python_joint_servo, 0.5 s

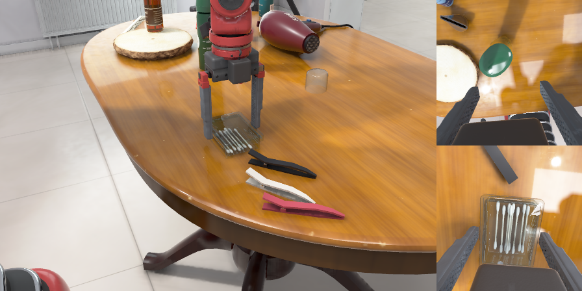R joints -47 23 33 -2 20 -25 67, 620 -228 35, 0 0 -100, -100 0 0, 80. L joints -45 33 26 4 -9 -37 -9, 683 107 297, 0 0 -100, 0 -100 0, 80. Torso joints 734. Camera 342 -860 422, 31 79 -53, 92 -38 -3
right.servo_j([-0.812, 0.400, 0.579, -0.028, 0.353, -0.440, 1.164])
right.gripper.move(0.080)
left.servo_j([-0.789, 0.583, 0.447, 0.061, -0.150, -0.641, -0.149])
left.gripper.move(0.080)
torso.move(0.734)

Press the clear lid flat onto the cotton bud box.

right.servo_j([-0.866, 0.410, 0.619, -0.023, 0.332, -0.458, 1.154])
left.servo_j([-0.791, 0.583, 0.447, 0.062, -0.150, -0.642, -0.150])
